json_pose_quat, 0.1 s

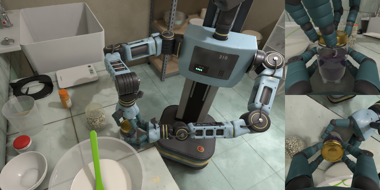R 508 -264 107, 0 1 -100, 27 96 1, 42, tips 19 -29 130, 19 29 130, -19 30 131, -19 -30 131. L 507 -261 46, 34 -93 -12, -94 -34 0, 63, tips 19 38 130, 19 -41 131, -19 -40 131, -19 39 131. Camera 931 -73 731, -68 -22 -70, -35 94 4
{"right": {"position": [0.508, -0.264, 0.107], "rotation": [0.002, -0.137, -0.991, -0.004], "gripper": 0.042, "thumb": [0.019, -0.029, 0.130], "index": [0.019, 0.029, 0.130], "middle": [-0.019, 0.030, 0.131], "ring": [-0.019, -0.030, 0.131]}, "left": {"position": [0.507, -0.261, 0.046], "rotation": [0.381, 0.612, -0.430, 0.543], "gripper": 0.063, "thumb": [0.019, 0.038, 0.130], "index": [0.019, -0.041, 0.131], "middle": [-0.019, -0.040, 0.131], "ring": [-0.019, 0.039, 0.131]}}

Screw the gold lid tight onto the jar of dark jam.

{"right": {"rotation": [0.001, -0.148, -0.989, -0.003], "gripper": 0.028, "thumb": [0.019, -0.027, 0.129], "index": [0.019, 0.025, 0.129], "middle": [-0.019, 0.026, 0.130], "ring": [-0.019, -0.026, 0.130]}, "left": {"position": [0.509, -0.261, 0.046], "rotation": [0.374, 0.617, -0.424, 0.547], "gripper": 0.049, "thumb": [0.019, 0.035, 0.130], "index": [0.019, -0.037, 0.131], "middle": [-0.019, -0.036, 0.131], "ring": [-0.019, 0.035, 0.131]}}
